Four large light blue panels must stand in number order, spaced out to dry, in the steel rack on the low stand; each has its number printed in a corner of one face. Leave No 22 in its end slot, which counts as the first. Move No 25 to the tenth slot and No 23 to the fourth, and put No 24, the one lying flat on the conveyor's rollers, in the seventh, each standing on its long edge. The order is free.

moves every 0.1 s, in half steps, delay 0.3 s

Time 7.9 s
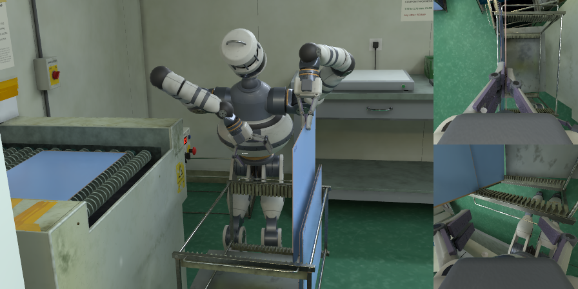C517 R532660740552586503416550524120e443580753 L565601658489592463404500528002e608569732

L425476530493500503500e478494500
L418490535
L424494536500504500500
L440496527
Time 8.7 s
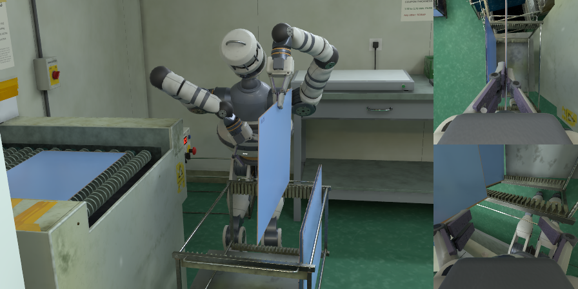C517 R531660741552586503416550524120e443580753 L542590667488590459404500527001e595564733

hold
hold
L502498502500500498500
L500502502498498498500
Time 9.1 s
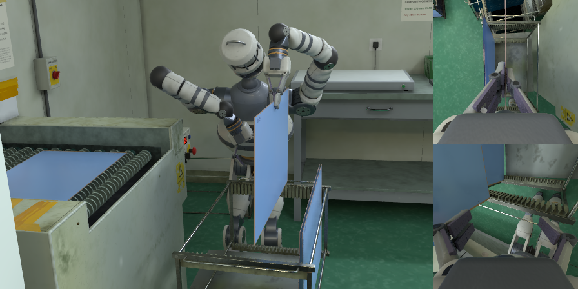C517 R531661741552586503416550524120e443580753 L541591667488590459404499527001e595564732

L500506502
L501506504
L501512504
L500516502e510512492
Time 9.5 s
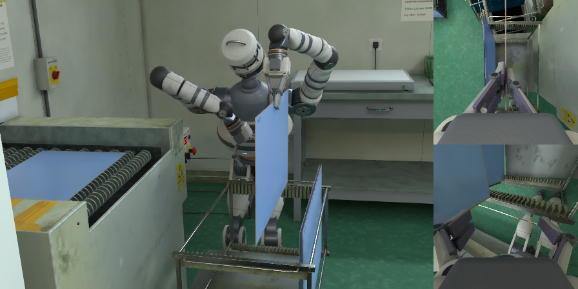C517 R531660741552586503416550524120e443580753 L541591667489590458404500526001e596564732

L500518502e514516489
L501514504e510514490
L502510509
L504508513
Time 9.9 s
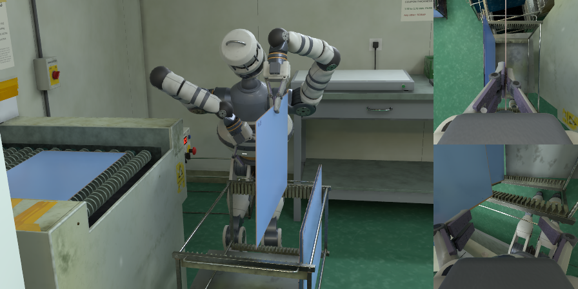C517 R531661741552586503416550524120e443580753 L541595667489590458404500527001e598566731

L505506515
L505504515e513508496
L500508508502500498500e504514489
L498514498504500499500e499516485
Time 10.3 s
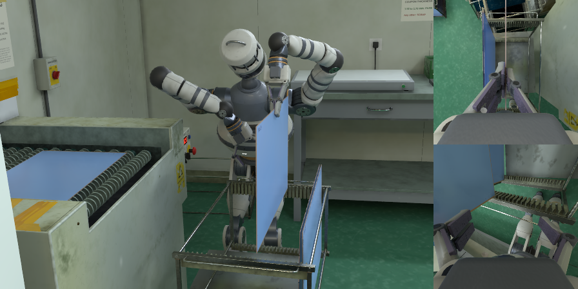C517 R531660741552586503416550524120e443580753 L542598669489590458404500527001e601567731

L498518491507500497500
L496518489509500498500
L496516487
L496514487506500499500
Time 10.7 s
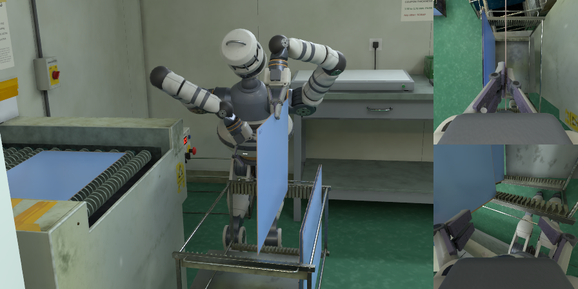C517 R531660740552586503416550524120e443580753 L542601669489591459404500527001e601570729

L498508491
hold
hold
hold
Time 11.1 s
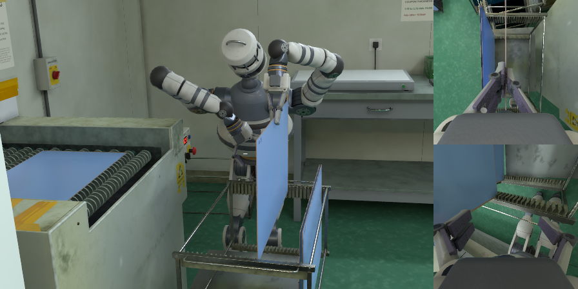C517 R531661740552586503416550524120e443580753 L541605666490592463404500527001e599572727

hold
L498512498
L499532496
L499560496
L499578496502500498500e516532483
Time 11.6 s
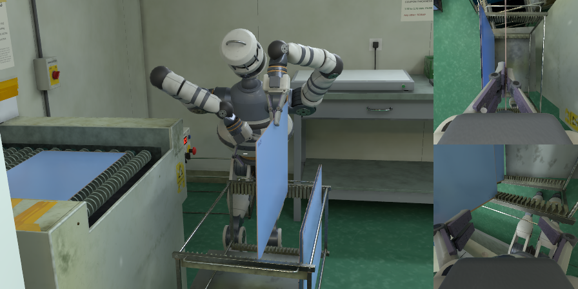C517 R531660741552586503416550524120e443580753 L541605666490592463404500527001e599572726

L498596498
L498602500
L502606502
L502604502
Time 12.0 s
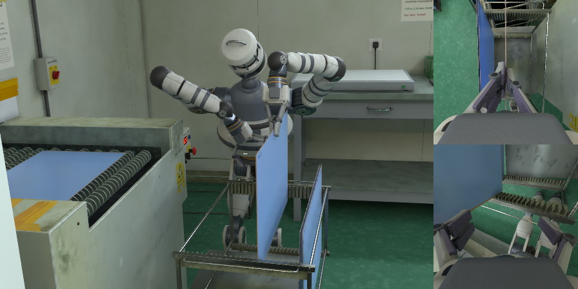C517 R531660741552586503416550524120e443580753 L541618665490592462404501526002e602577724

L502604502e508542481
L499604504e502548478
L499596504
L502586502
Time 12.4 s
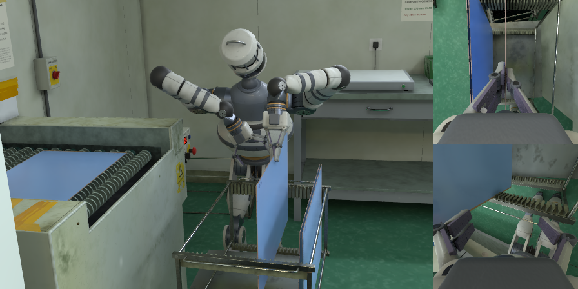C517 R531660741552586503416550524120e443580753 L541640664490592462404501526001e604585720

L502564502
L501548504
L499532504
L500524502
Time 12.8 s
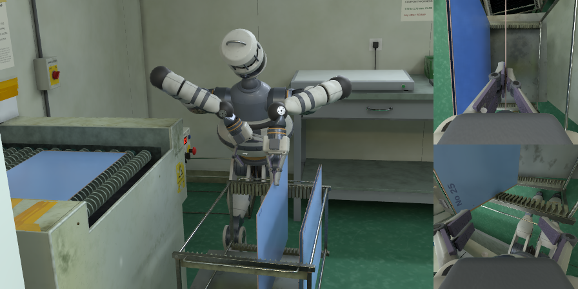C517 R531660741552586503416550524120e443580753 L541661664490592462404501526001e604592717

L502514502
hold
hold
L500506502502500500518
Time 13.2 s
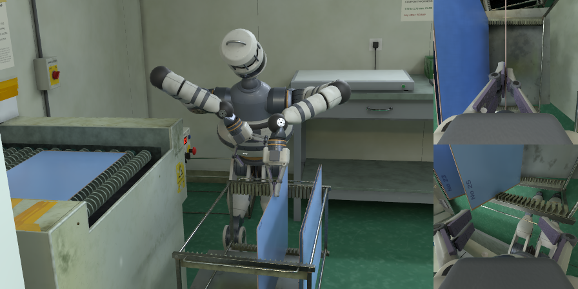C517 R531660741552586503416550524120e443580753 L540667664490592462404501527002e604594716

hold
hold
L502506502502500498500
hold
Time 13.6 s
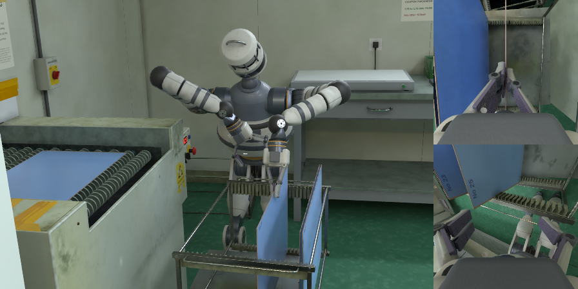C517 R532660741552586503416550524120e443580753 L540667665490592462404500527002e604594716

L500498500
L500496500
L500480500
L502458498
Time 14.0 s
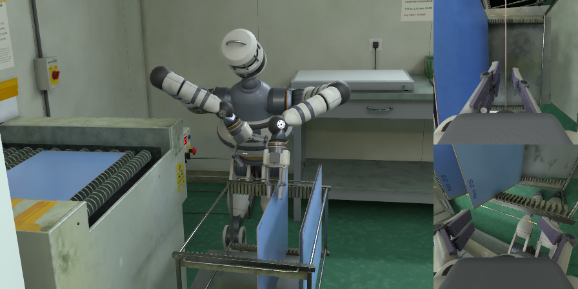C517 R531660741552586503416550524120e443580753 L541667665491592463404501527024e603595716

L515434495497500495500e512474512
L535426488496500489494e515472515
L565448480492500476500e517476516
L593478471488500467490
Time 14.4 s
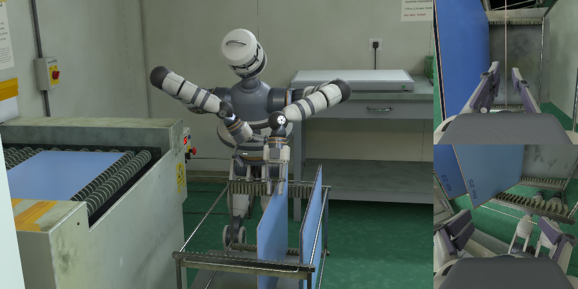C517 R531660741552586503416550524120e443580753 L542660664491592462404502527024e604591717

L606498468485500460500
L602502469487500463489
L571516479491500474500
L539526487495500485500
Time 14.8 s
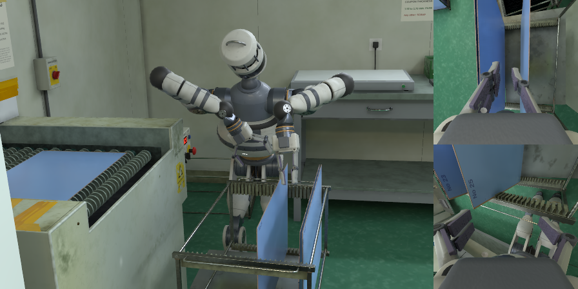C517 R531660741552586503416550524120e443580753 L557653660508589456406521527014e608587720

L515524497e501514494
L504512499
hold
hold
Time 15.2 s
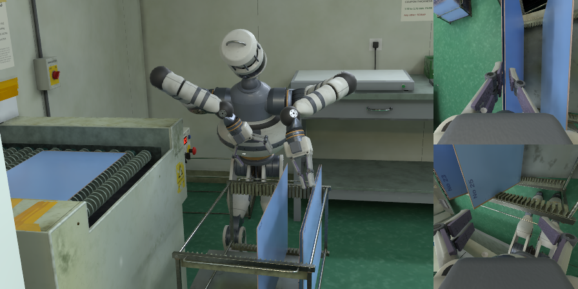C517 R531660741552586503416550524120e443580753 L567657657519586452409534525013e610588721

L500506500
L500510500
L500514500
L500514500
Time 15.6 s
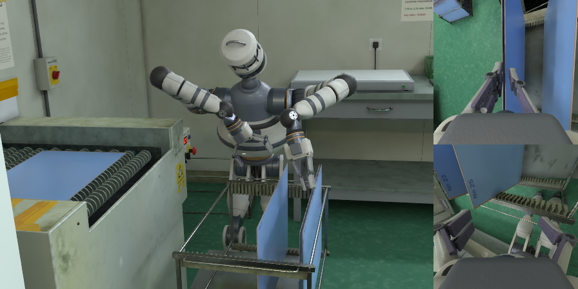C517 R531660741552586503416550524120e443580753 L567658657519586452410534525013e610589720

L498512502
L496508501
L491508502
L489508502502500502500
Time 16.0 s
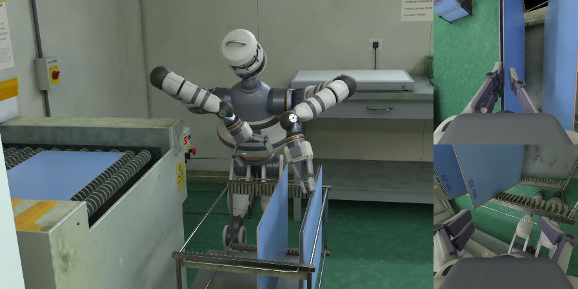C517 R531660741552586503416550524120e443580753 L567660657519586452410534525013e609590720

L491508502505500515500
L496508501510500531500
L504506499511500539500
L504508499511500539500
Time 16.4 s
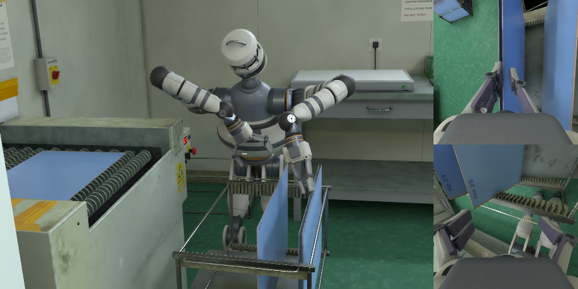C517 R531660741552586503416550524120e443580753 L565660657517587453409532525013e609590720

L505514497508500534500
L507522497507500526500
L506528499505502517500
L504526499
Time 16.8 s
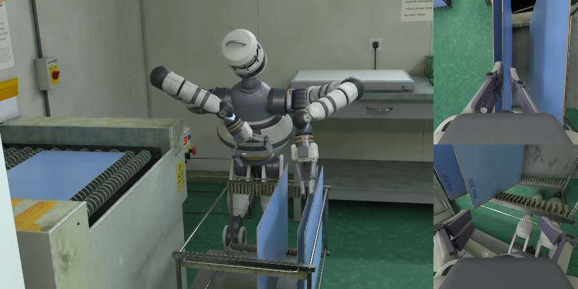C517 R531660741552586503416550524120e443580753 L567662657494591459404505527013e619594723

L502518500500500502500
hold
hold
L504502499500500500488
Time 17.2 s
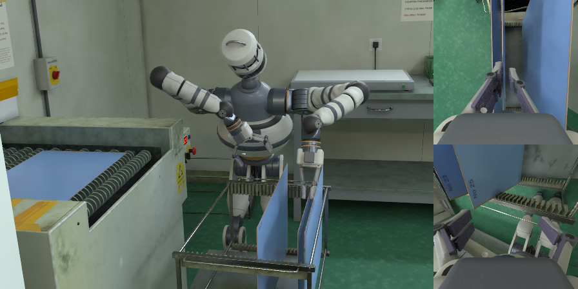C517 R531660741552586503416550524120e443580753 L567666657489591461404500527012e622597724

hold
hold
hold
hold
hold
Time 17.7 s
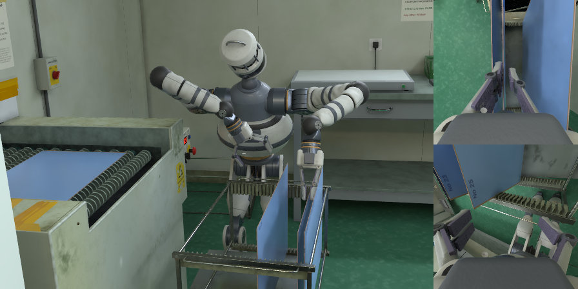C517 R532660741552586503416550524120e443580753 L568667657489591461404500527001e622597724

L498484500e504504501
L500466500e507498505
L502434498e504480509
L502412498e502464513
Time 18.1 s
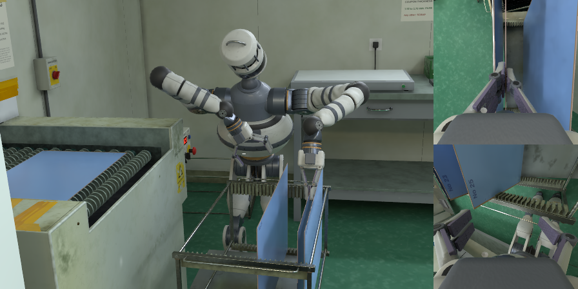C517 R532660741552586503416550524120e443580753 L568667657489591461404500527001e622598724

L500388500e499458514
L500380500e497460514
L500376500
L500380500
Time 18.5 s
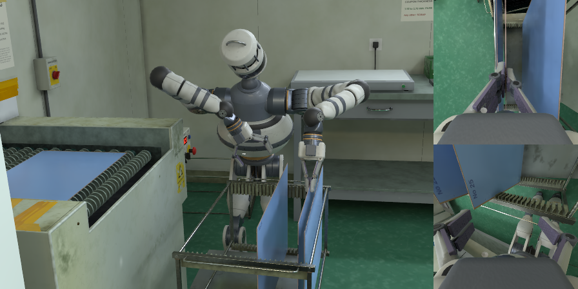C517 R532660741552586503416550524120e443580753 L569655657489592462404500527001e623592726

L500378498
L498378498
L498378500e476462508
L500378500
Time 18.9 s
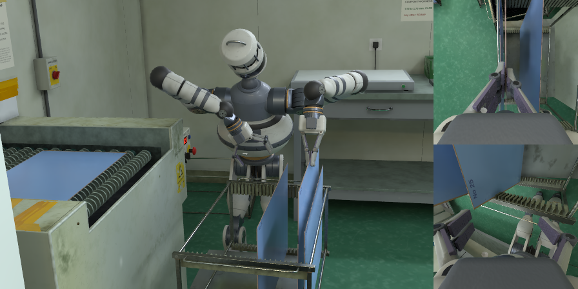C517 R532660741552586503416550524120e443580753 L569632657489592463404500527002e620584728

L500378500
L498384500
L486402509
L473426521492498500500
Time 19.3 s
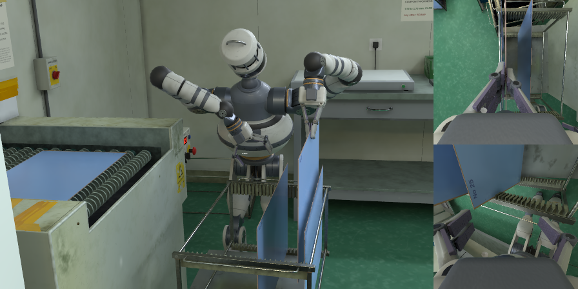C517 R532660741552586503416550524120e444580753 L569608657489592463404499528002e613576729

L468458526490498500500
L473480523
L485494515
L495498507502502500500
